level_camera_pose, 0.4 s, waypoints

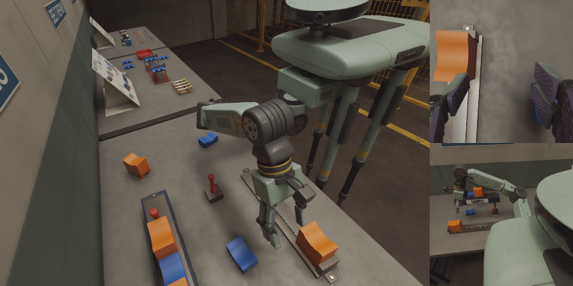R 114 455 243, 17 94 -31, -89 1 -46, 70. Base. Camera 598, -6 64 77, 100 9 0
R528614311517594469411501454070 B500500500

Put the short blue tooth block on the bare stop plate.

R506619310518594471414500448070
